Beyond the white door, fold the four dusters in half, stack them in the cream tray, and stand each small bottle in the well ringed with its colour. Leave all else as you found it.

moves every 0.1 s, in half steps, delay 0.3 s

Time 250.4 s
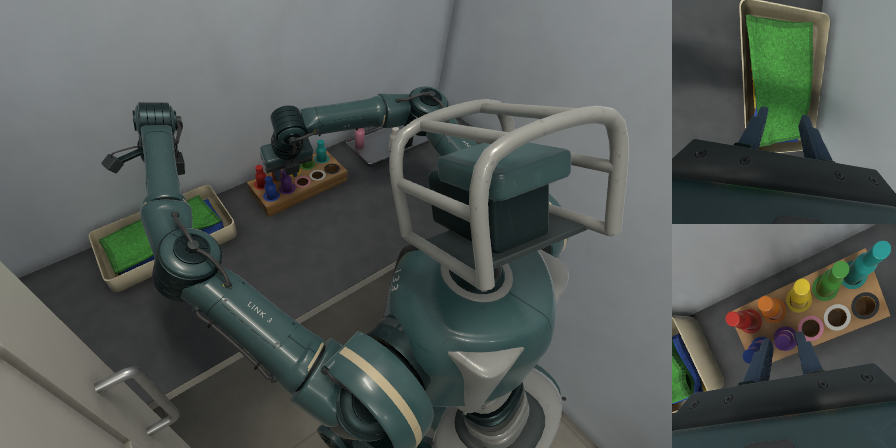C548 R462674449485593534591500541033e543628451 L401657412474596505459484590044e443619340

R550472540500500500500
R559488554
R559496558
R557500562
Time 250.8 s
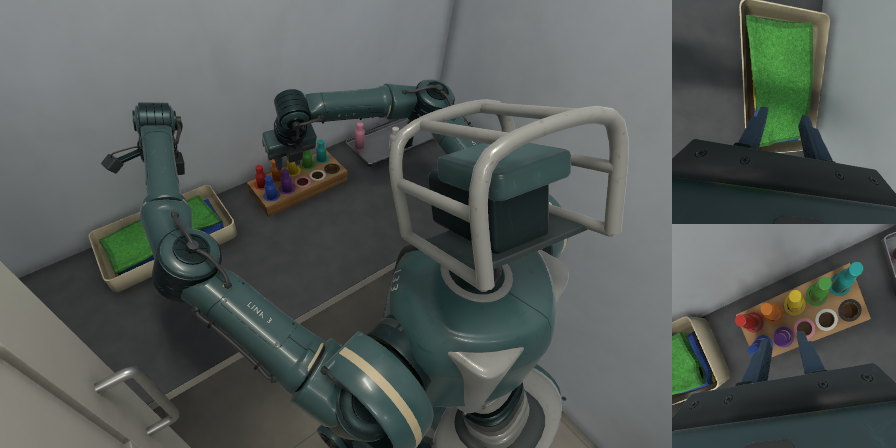C548 R464666450484593534591500542036e546624451 L401657411474596505459484590044e443619340

R557500562
R556500561
R556500561
R556502561e557504511
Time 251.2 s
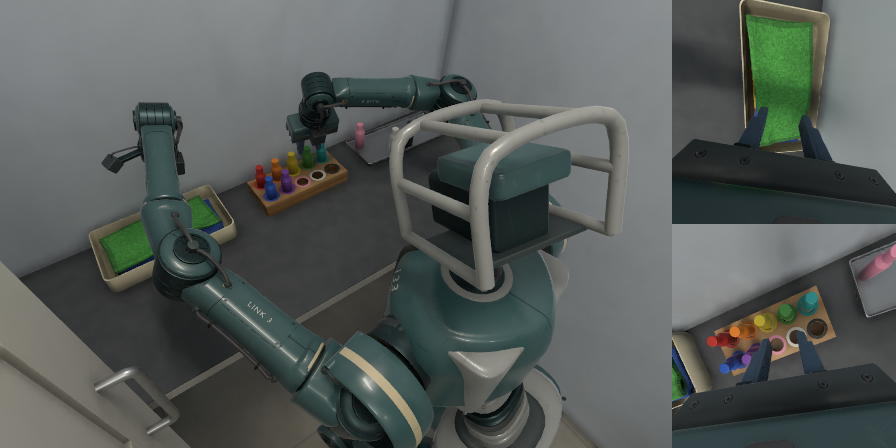C548 R478663463484593534591500542036e560625457 L401657411474596505459484590044e443619340

R557502563
R557500563
R555500563
R555502563
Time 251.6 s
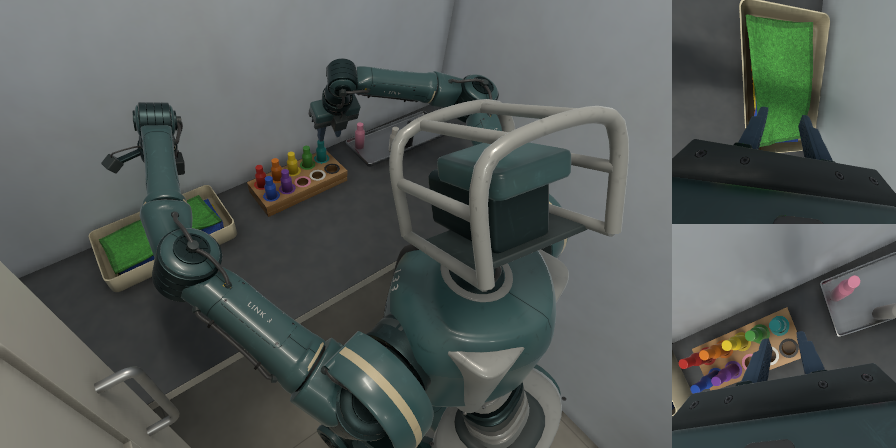C548 R489664474484593534591501542036e573627461 L401657411474596505459484590044e443619340

R553504562
R545508556
R534514546
R521520532
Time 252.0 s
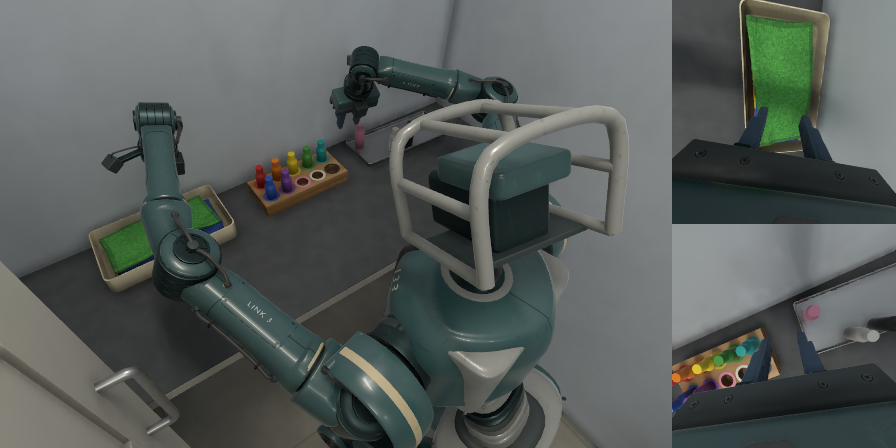C548 R502664490484593534591501542036e584630462 L401657411474596505459484590044e443619340

R511520518
R506512507
hold
hold
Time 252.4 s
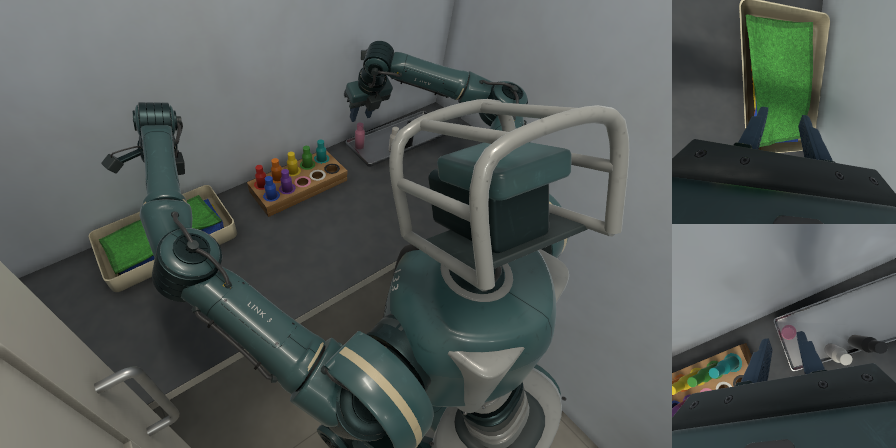C548 R510667500484593534591501542036e589633462 L401657411474596505459484590044e443619340

hold
R499506502
R497512505
R497520507
R497524505501502498500
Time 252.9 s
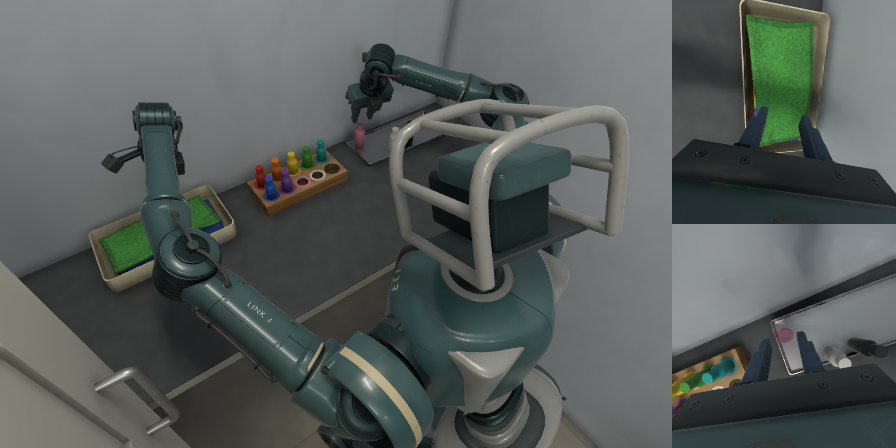C548 R511668501484593534591500542036e590633462 L401657411474596505459484590044e443619340

R498528504
R499528502
R499522502
R499514502
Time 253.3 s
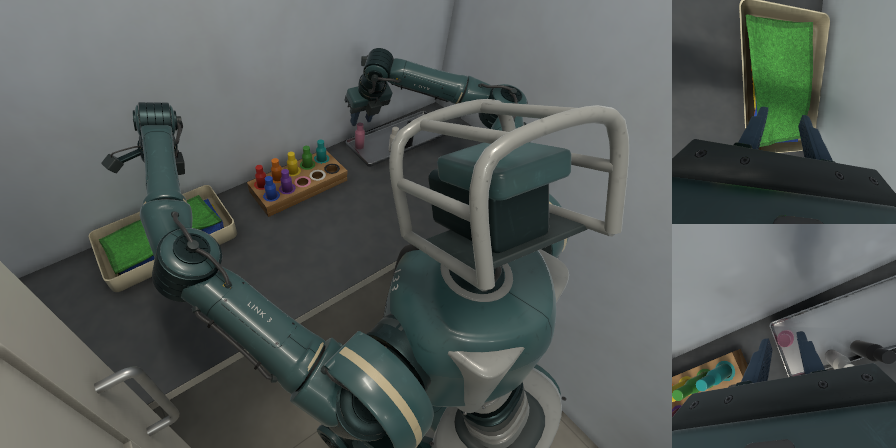C548 R510671502484593534591500542036e589635463 L401657411474596505459484590044e443619340

R500508500
hold
hold
R500500500500500500494
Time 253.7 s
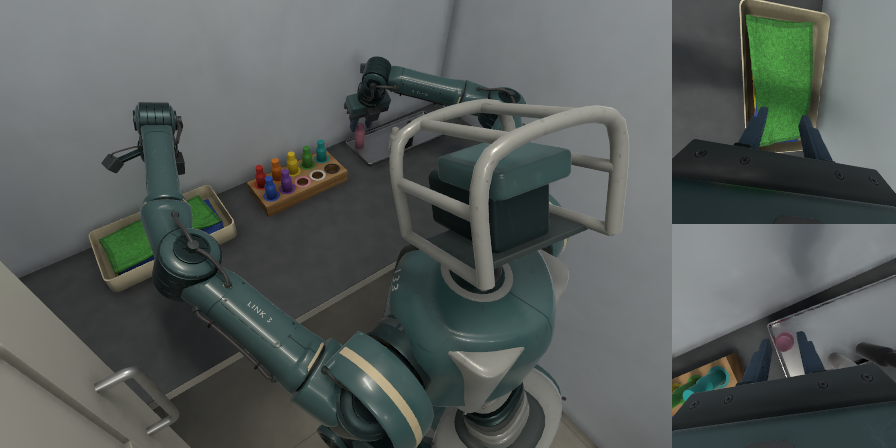C548 R510677502485593534591500541036e589636463 L401657411474596505459484590044e443619340

hold
hold
R500500500500500500494
hold
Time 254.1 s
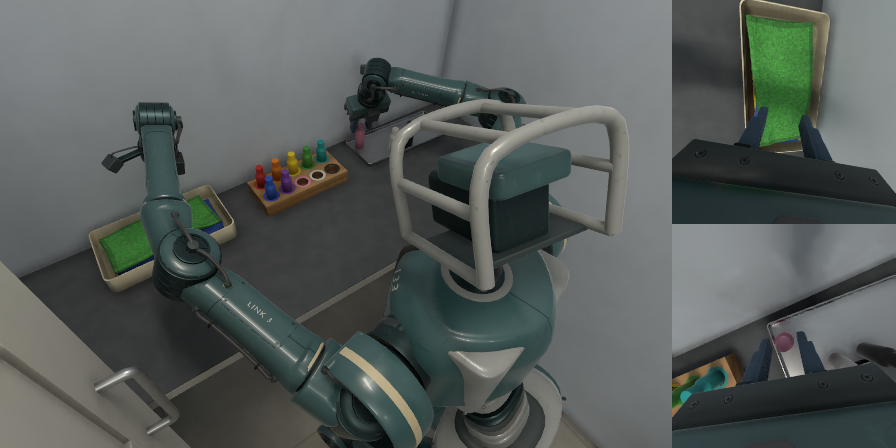C548 R510677502485593534591500541034e590637463 L401657411474596505459484590044e443619340

R500500500500500500494
hold
R500500500500500500494
hold
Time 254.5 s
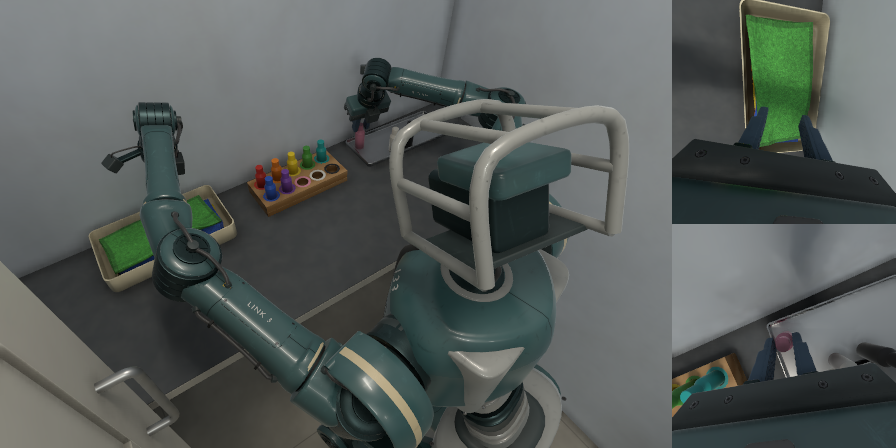C548 R510677502485593534591499541024e590637463 L401657411474596505459484590044e443619340

R500500500500500500494
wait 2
R500492500
R500484500
R500474500
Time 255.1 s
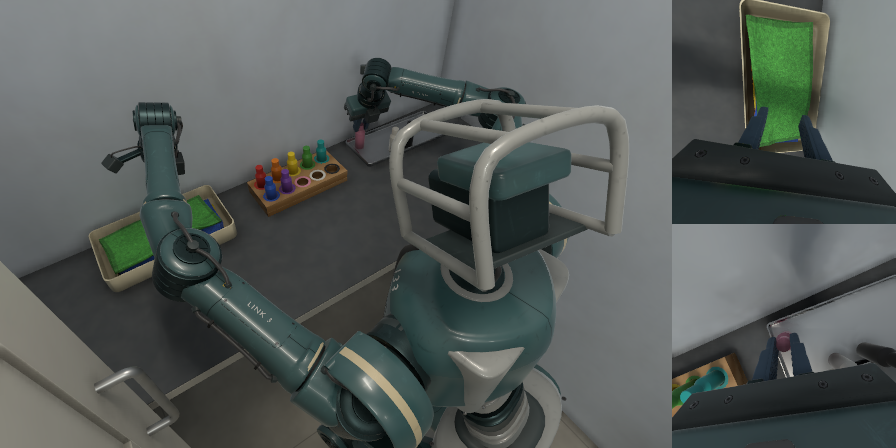C548 R510677502485593534591499541018e590637463 L401657411474596505459484590044e443619340

R500468500
R500458500
R500450500
R501442498499498502500e494472495
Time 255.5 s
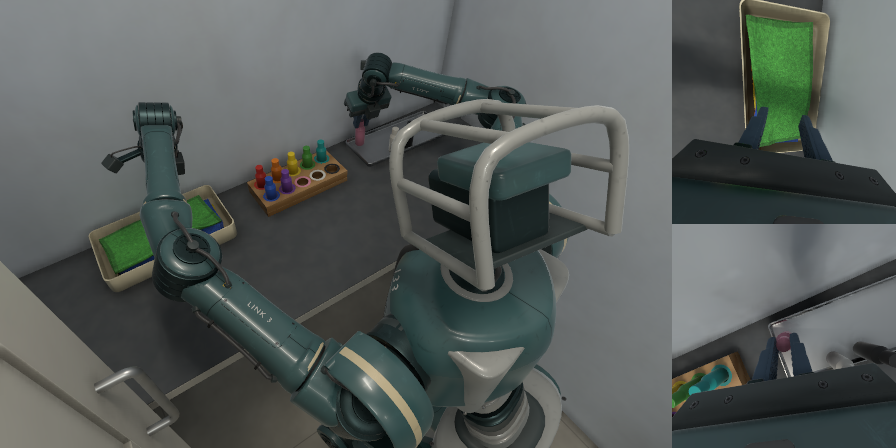C548 R510673502485593534591499541018e589636463 L401657411474596505459484590044e443619340

R498436495
R489438486
R479448475
R467466461
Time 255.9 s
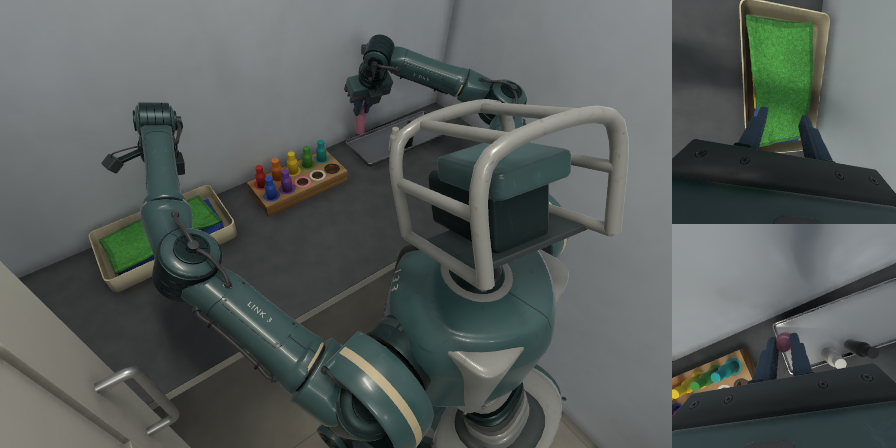C548 R510664502484593534591500542018e588631462 L401657412474596505459484590044e443619340

R461482451
R458490448
R455490449
R456492447
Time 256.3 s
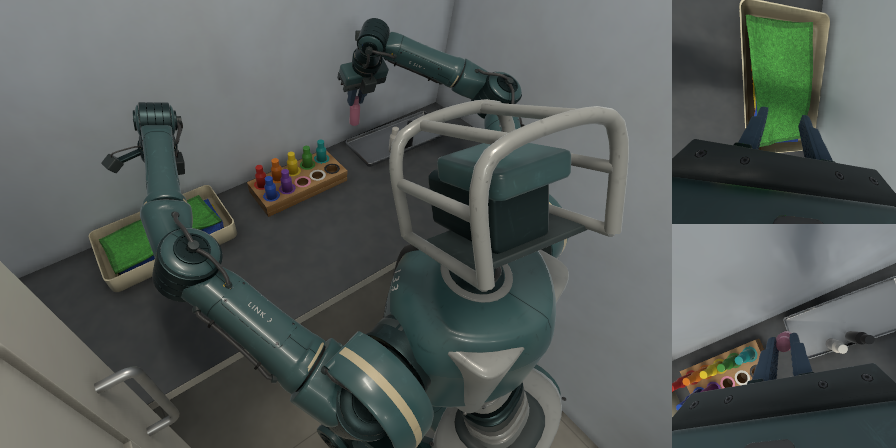C548 R505652496484593534591500542018e583626461 L401657411474596505459484590044e443619340

R456496447
R456498447
R456500447
R458500448
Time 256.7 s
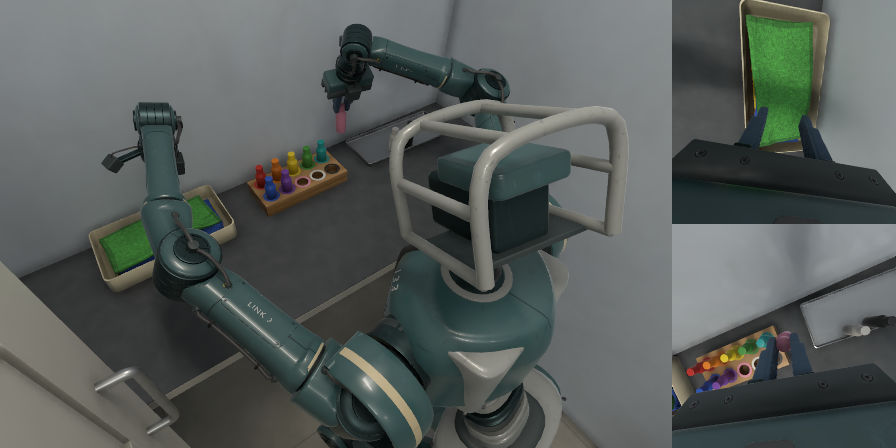C548 R495651484484593534591500542018e576624460 L401657411474596505459484590044e443619340

R458500448
R456502447
R455502449
R455504449e458486481
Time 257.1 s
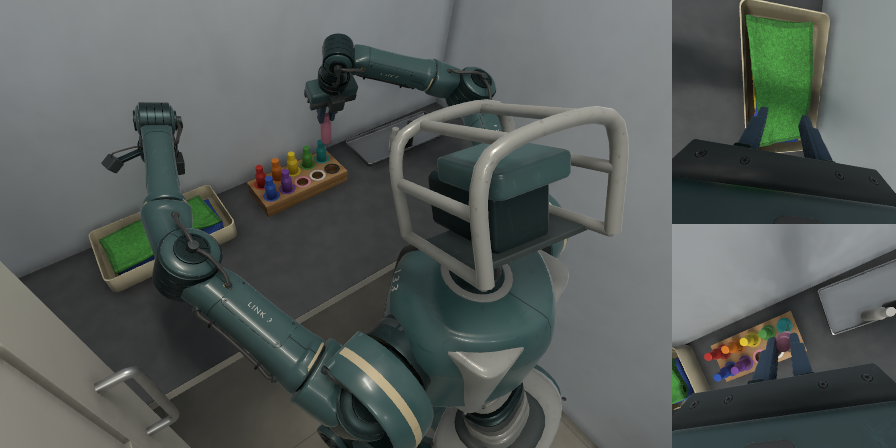C548 R487650474484593534591500542018e567622458 L401657411474596505459484590044e443619340

R457508449
R465522457
R473540468
R486550483
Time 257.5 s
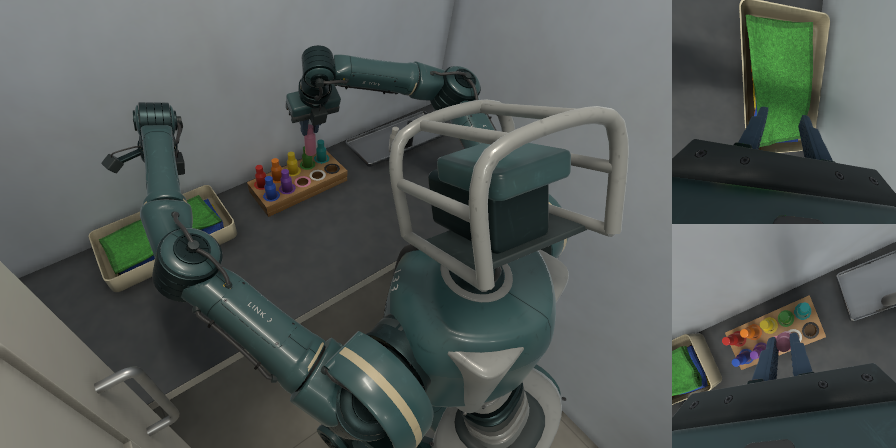C548 R478651463484593534591500542018e558619455 L401657411474596505459484590044e443619340

R496550494
R499544502
R499536502
R500526500
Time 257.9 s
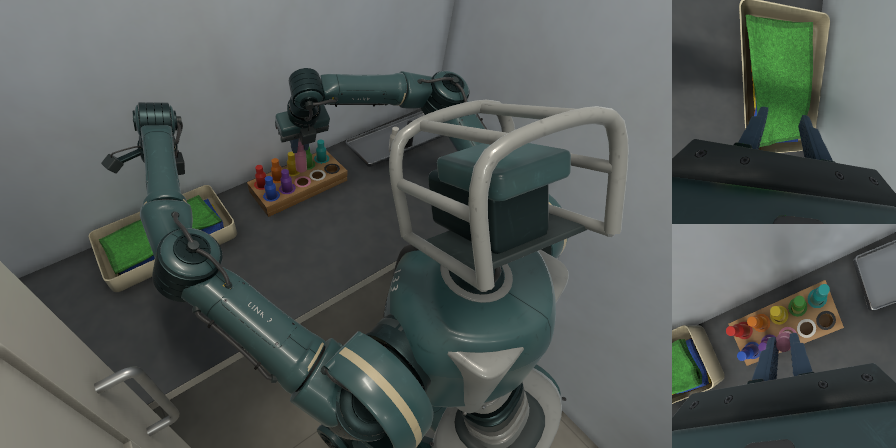C548 R472660456484593534591500542018e552621453 L401657411474596505459484590044e443619340

R500518500
R500510500
hold
hold
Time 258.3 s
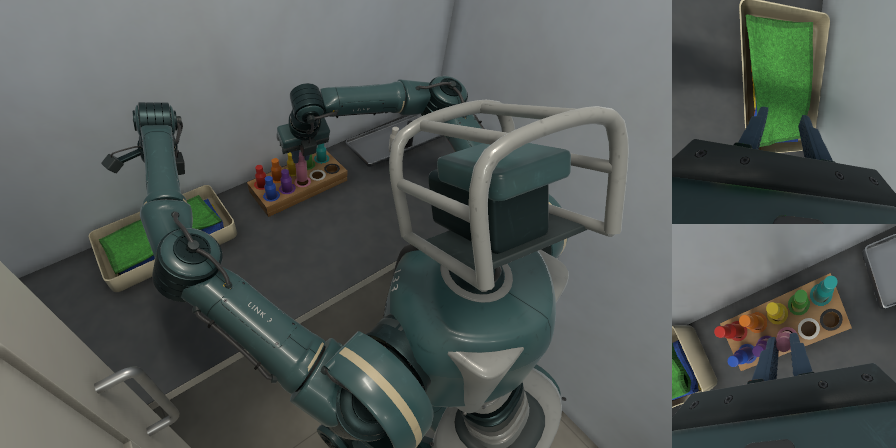C548 R472667456484593534591500542018e553625455 L401657411474596505459484590044e443619340

hold
R502502501
R501506503500502500500
R501508503
R500510500
R500510500
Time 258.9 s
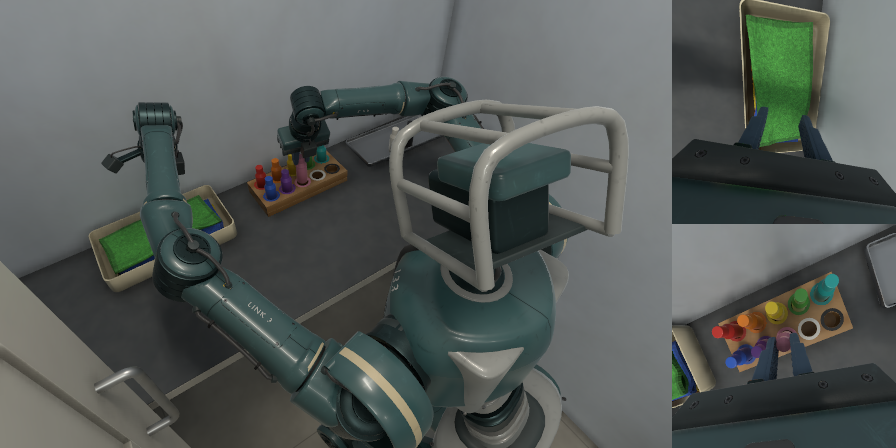C548 R472668456484593534591500542018e553626455 L401657411474596505459484590044e443619340

R500510500
R500510500
R500510500
R500510500
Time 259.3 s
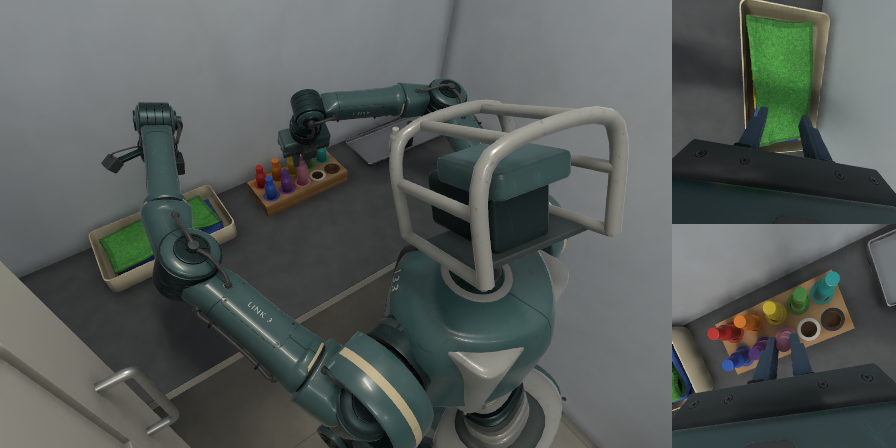C548 R472670456485593534591500541018e553627455 L401657411474596505459484590044e443619340

R500510500
R500510500
R500510500
R500510500
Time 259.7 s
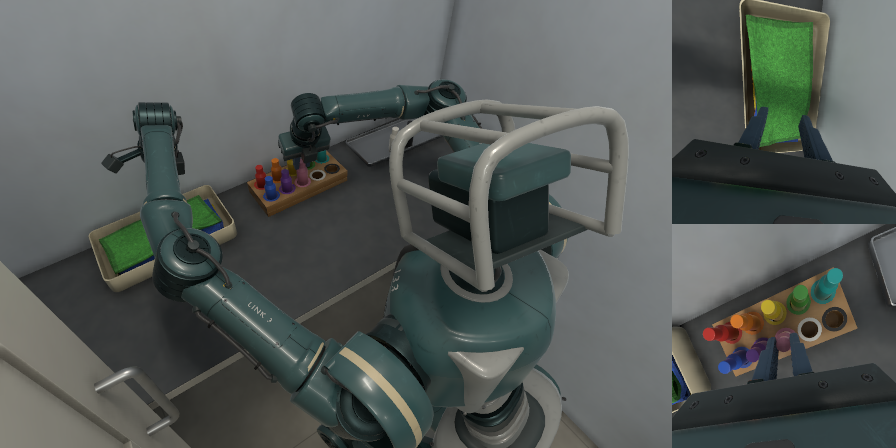C548 R472672456484593534591500541018e553628456 L401657411474596505459484590044e443619340

R500510500
R500508500
R500500500
hold
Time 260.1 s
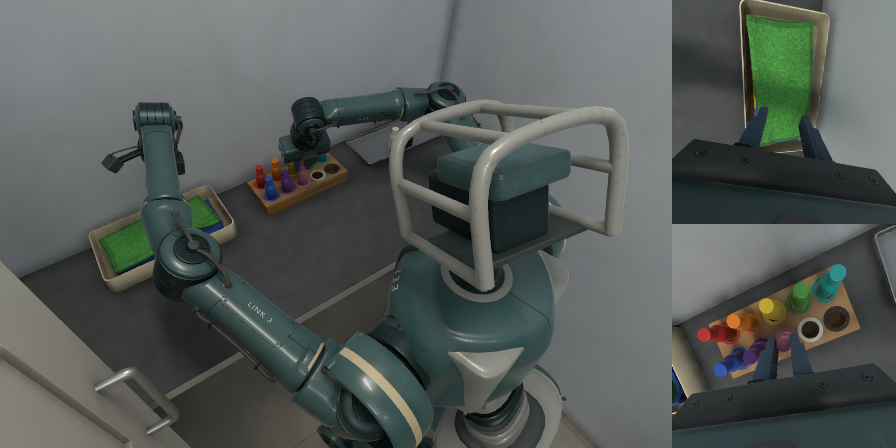C548 R472674456484593534591500541018e553629456 L401657411474596505459484590044e443619340

hold
hold
hold
hold
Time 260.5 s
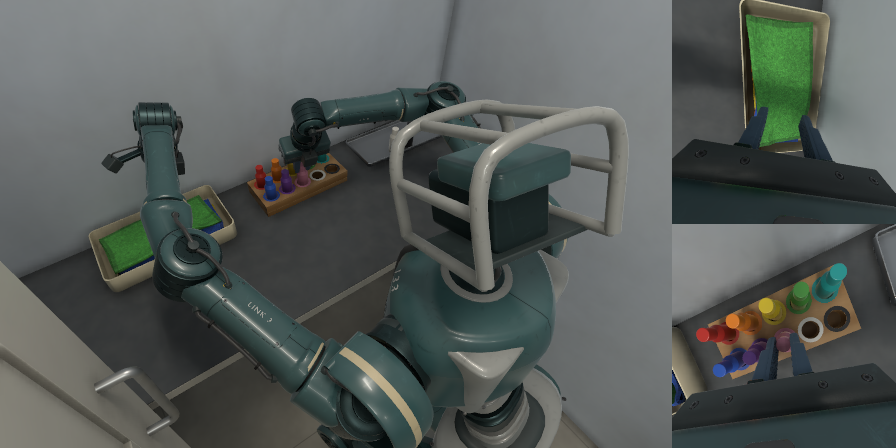C548 R472675456484593534591500541018e553629456 L401657412474596505459484590044e443619340

R500500500500500500515
hold
hold
hold
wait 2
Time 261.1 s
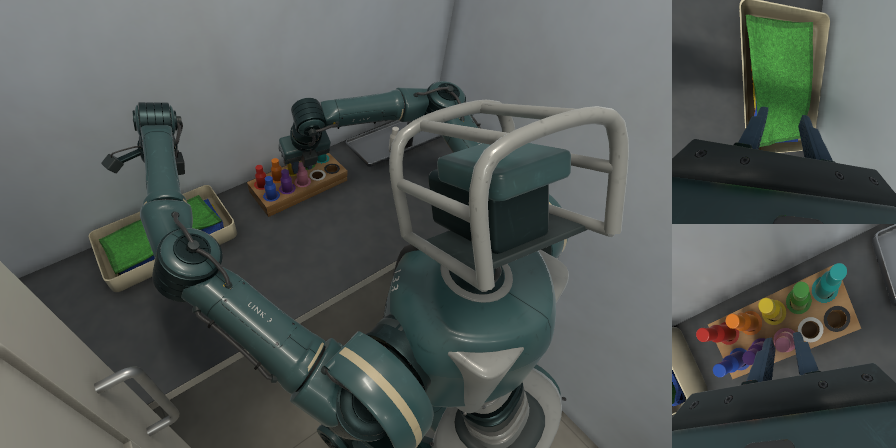C548 R472675456484593534591500541032e553629456 L401657411474596505459484590044e443619340

R501488498
R501476498
R503462497
R512456499500498500504
R533460511
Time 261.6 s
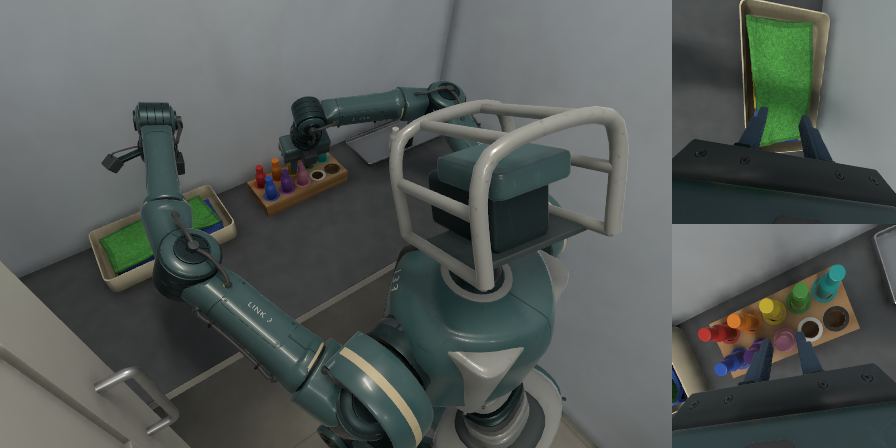C548 R472673456484593534591500541033e553628456 L401657412474596505459484590044e443619340

R555472525
R565486536
R568496540
R567500542
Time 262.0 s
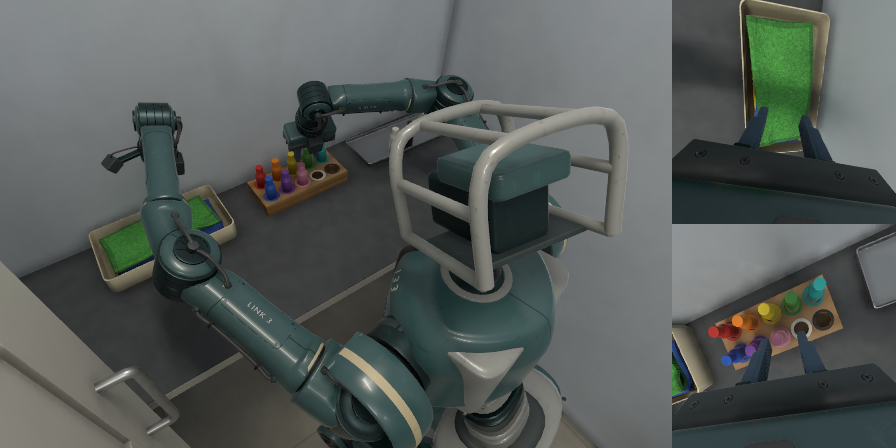C548 R477665457484593534591500542037e556625456 L401657411474596505459484590044e443619340

R566500543
R566500543
R568500543501502498500
R568500543
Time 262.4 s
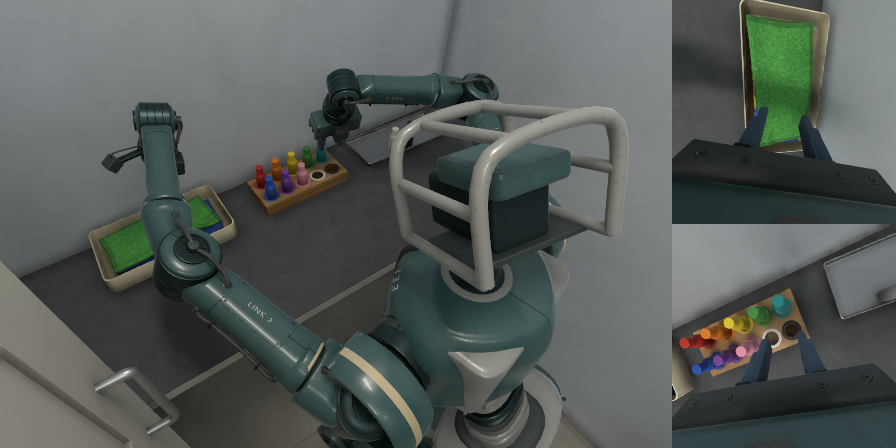C548 R489664465484593534591501542037e571626460 L401657411474596505459484590044e443619340

R566500543
R566502543
R566502543e562510493
R567502542
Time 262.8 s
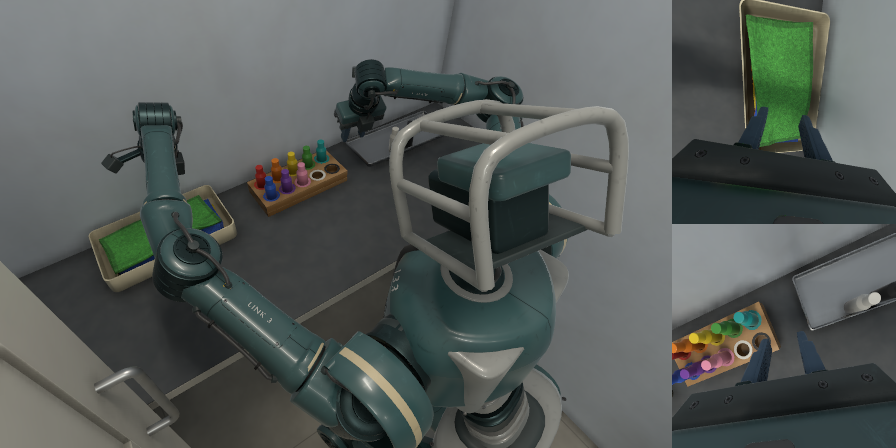C548 R506664475484593534591500541037e585629462 L401657411474596505459484590044e443619340

R567500542
R566502543
R564504543
R555510538
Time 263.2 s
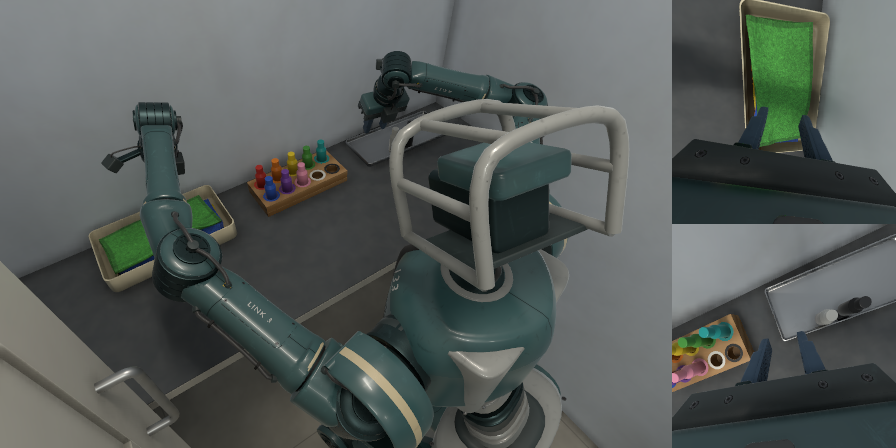C548 R518664483484593534591500541037e599632461 L401657411474596506459484590044e443619340

R542514533
R527518523
R513518515
R505512509
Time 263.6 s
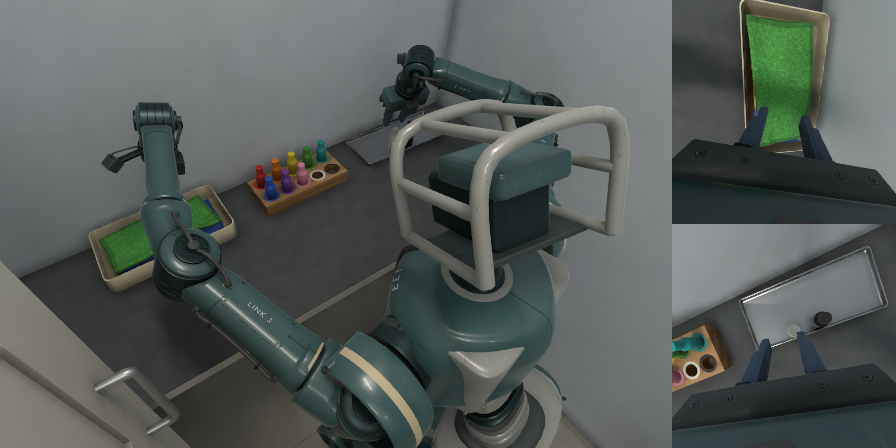C548 R533665493484593534591500541037e610637458 L401657411474596505459484590044e443619340

hold
hold
hold
R498506499
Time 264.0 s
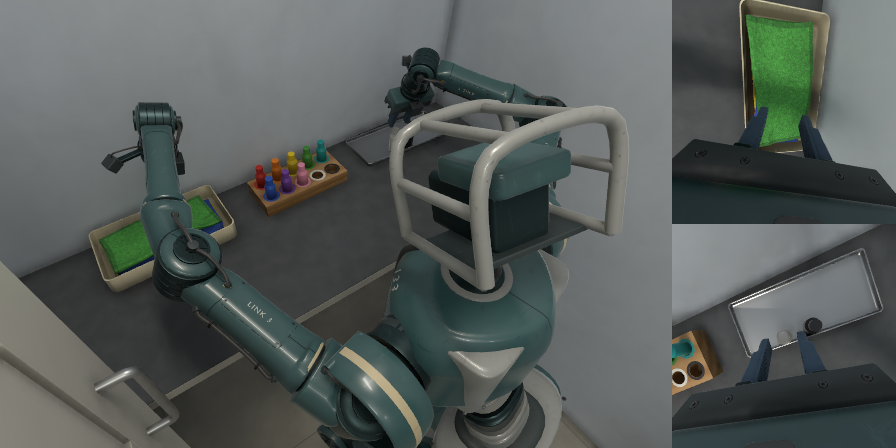C548 R535669496484593534591500541037e613639457 L401657411474596505459484590044e443619340

R497512501
R497520503
R495524502
R497526503
R497526501
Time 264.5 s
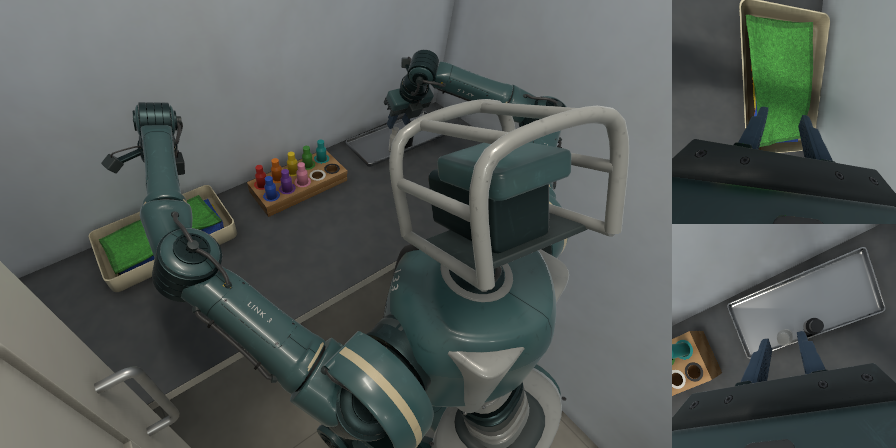C548 R535670496484593534591500541037e613639457 L401657411474596505459484590044e443619340

R499522502
R499514502
R500506500
hold
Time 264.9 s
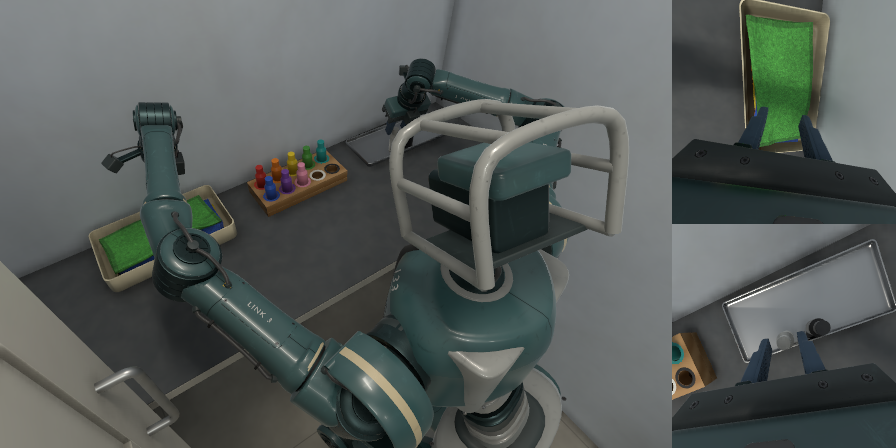C548 R534676497485593534591500541037e613640457 L401657411474596505459484590044e443619340

hold
R500500500500498500494
hold
hold
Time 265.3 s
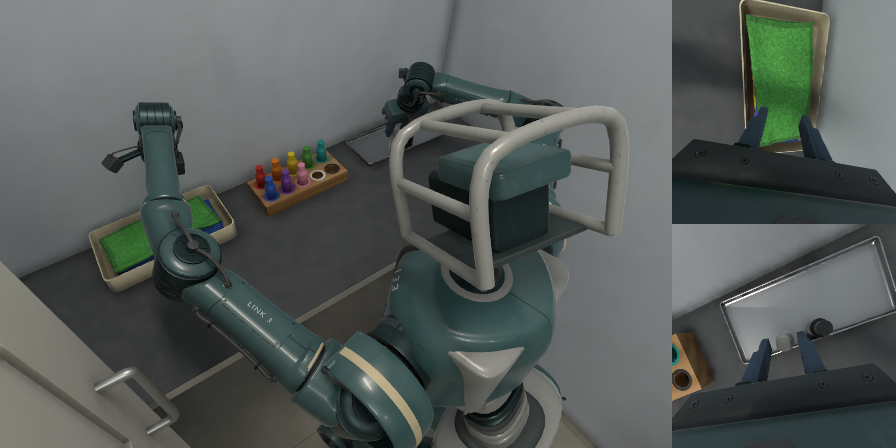C548 R534677497484593534591500541037e613641457 L401657411474596505459484590044e443619340

R500500500500502500494
hold
R500500500500500500494
hold
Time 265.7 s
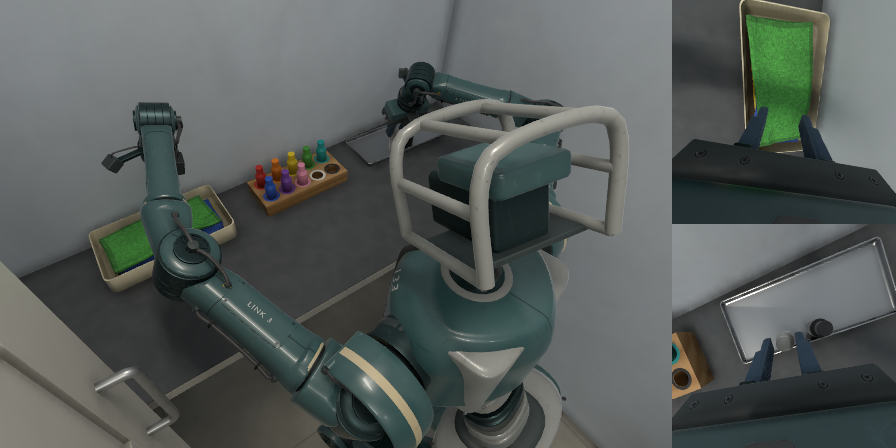C548 R534677497484593534591500542027e614641457 L401657411474596505459484590044e443619340

R500500500500500500494
hold
R500500500500500500494
hold
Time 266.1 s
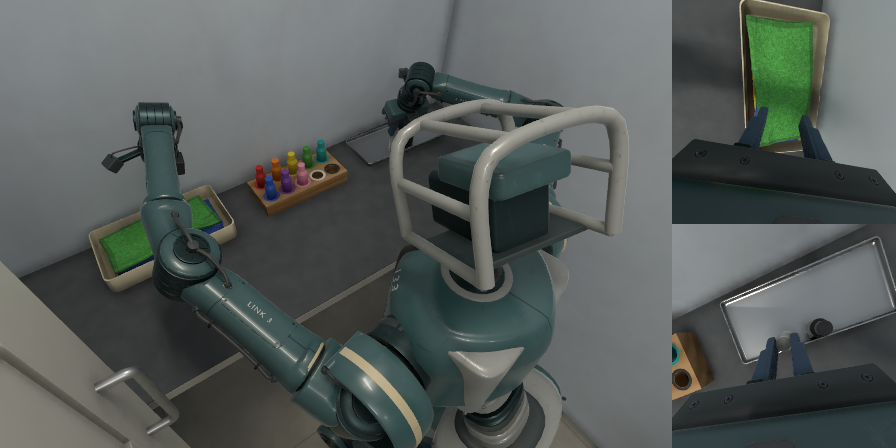C548 R534677497484593534591500542019e613641457 L401657411474596505459484590044e443619340

hold
R500492500
R500484500
R500474500
R498466499
R495458496
R488454492498500499500
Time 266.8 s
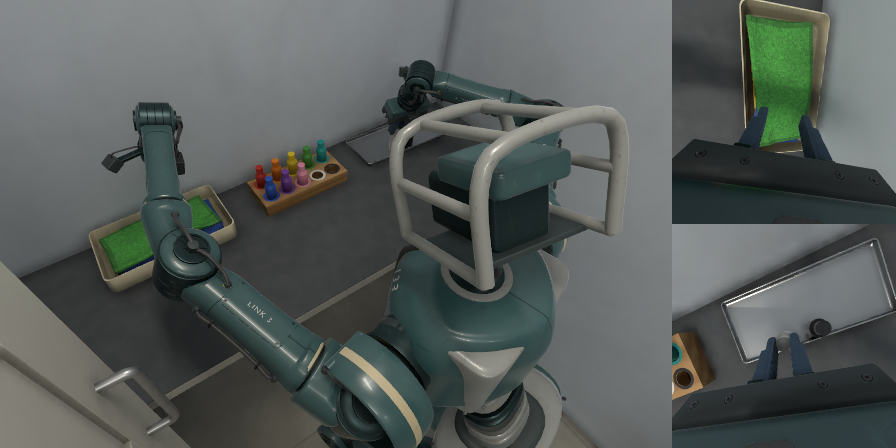C548 R534676497484593534591500542018e613641457 L401657411474596505459484590044e443619340

R473460483e472476507
R454470470e463472509
R444482463
R441494462
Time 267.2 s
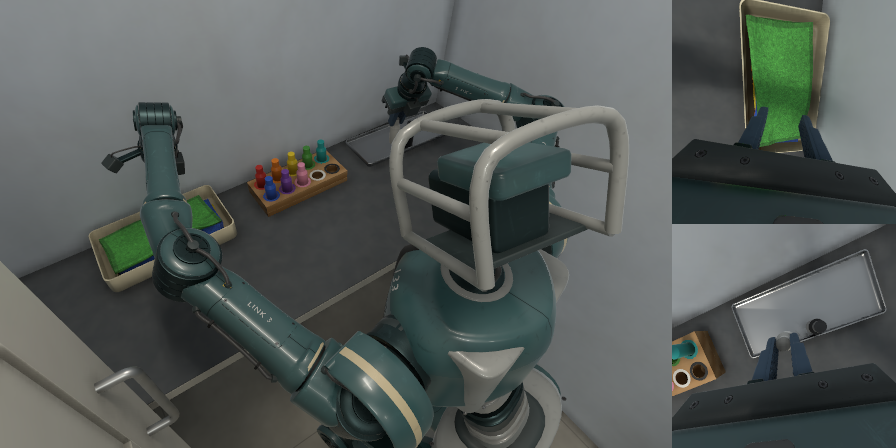C548 R533667496484593534591500542018e611638458 L401657411474596505459484590044e443619340

R441500462
R439500461
R439500461
R441500462
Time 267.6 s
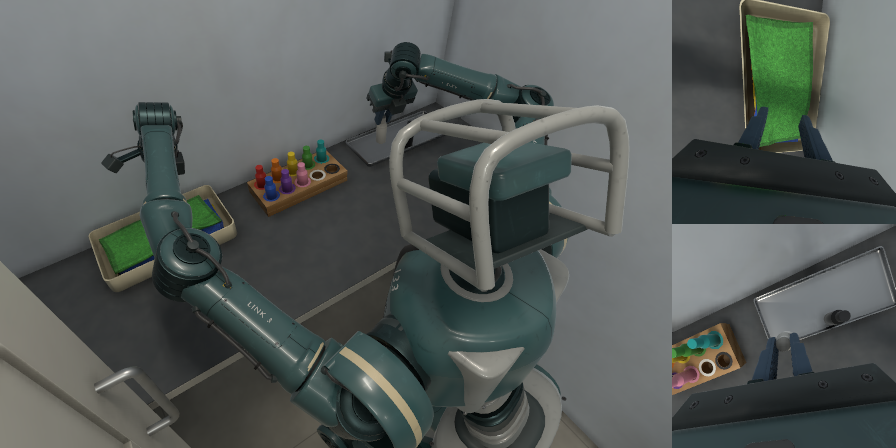C548 R524663490485593534591500542018e601633460 L401657411474596505459484590044e443619340

R441500462
R439500461e445484499
R439500461e447480495
R441498462
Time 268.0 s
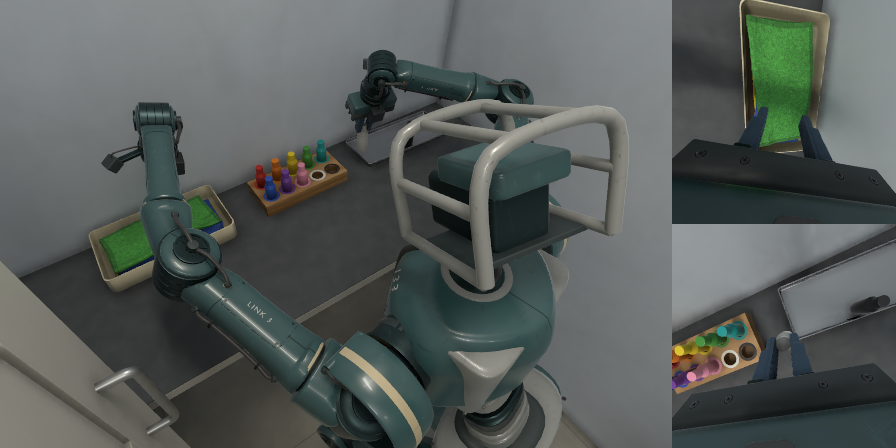C548 R509663480485593534591500541018e590630462 L401657411474596505459484590044e443619340

R441500460
R442500462
R446502464
R454506470
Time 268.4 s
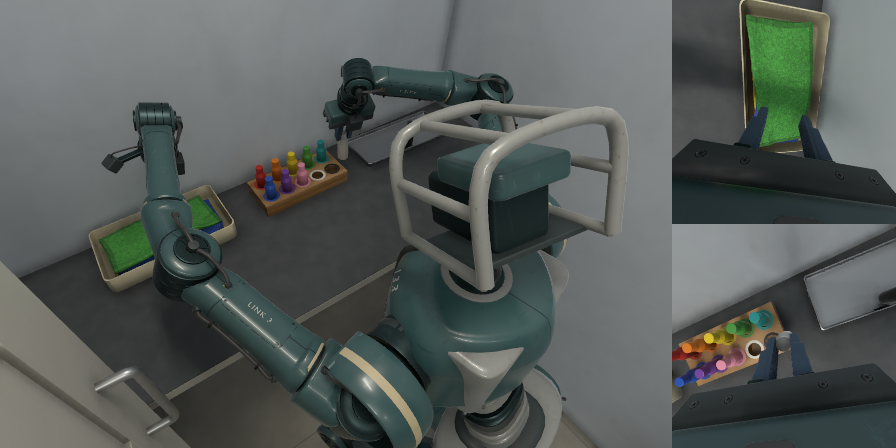C548 R496663472485593534591500541018e577627461 L401657411474596505459484590044e443619340

R466514478
R478520486
R488522492
R495518497
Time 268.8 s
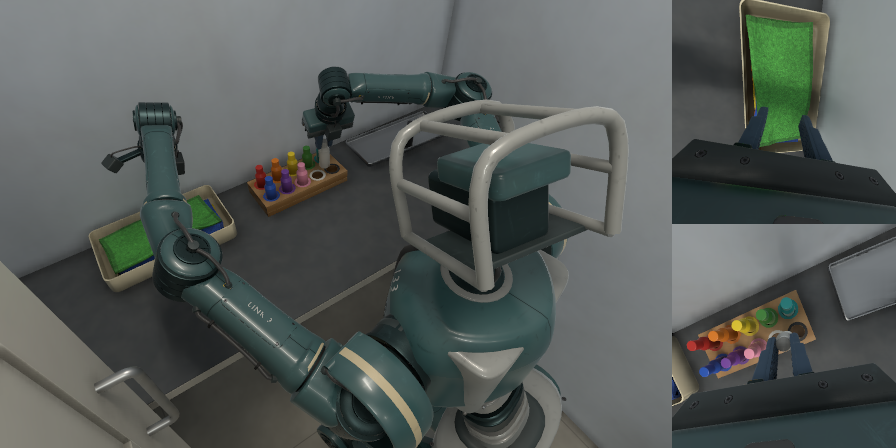C548 R485663464485593534591499541018e565625459 L401657411474596505459484590044e443619340

R498510499
hold
hold
hold
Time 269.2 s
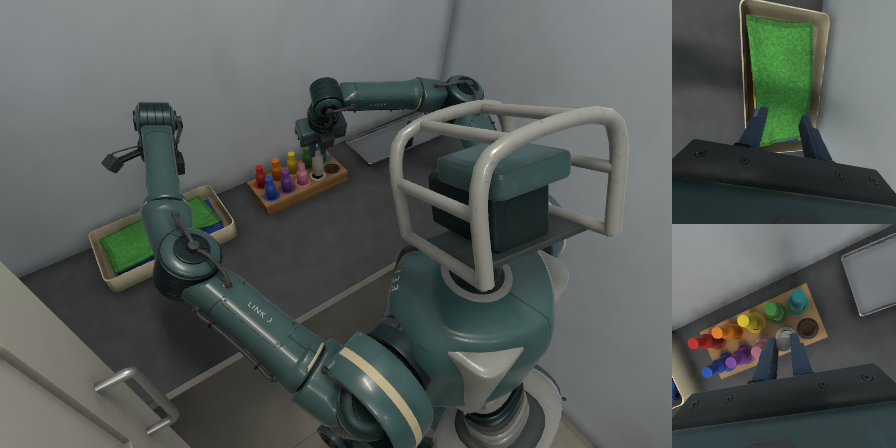C548 R482667462485593534591500541018e562627459 L401657412474596505459484590044e443619340

hold
R500502500
R497506501502498501500
R497508501
R499510502
R500510500
R500510500
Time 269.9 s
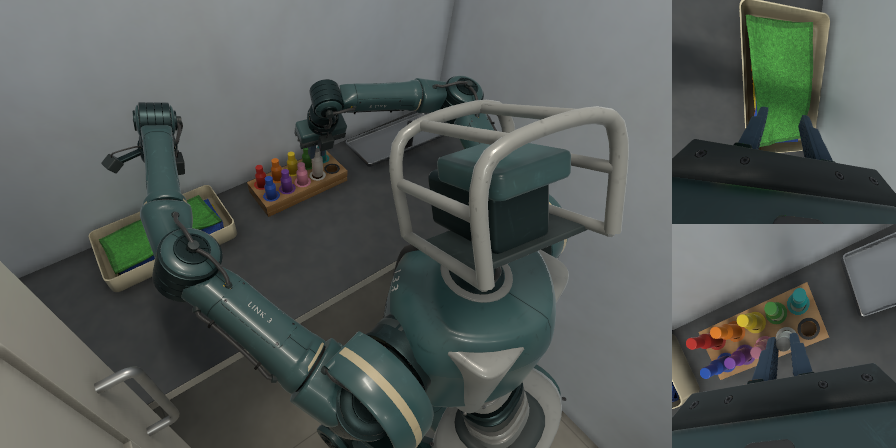C548 R481669462485593534591500542018e562627459 L401657411474596505459484590044e443619340

R500510500
R500510500
R500510500
R500510500
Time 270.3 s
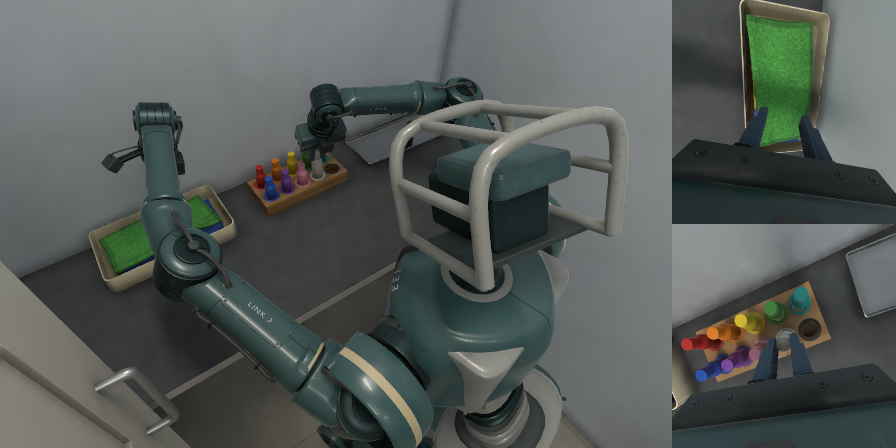C548 R481671462484593534591500542018e563628459 L401657411474596505459484590044e443619340

R500510500
R499510502
R499510502
R500510500
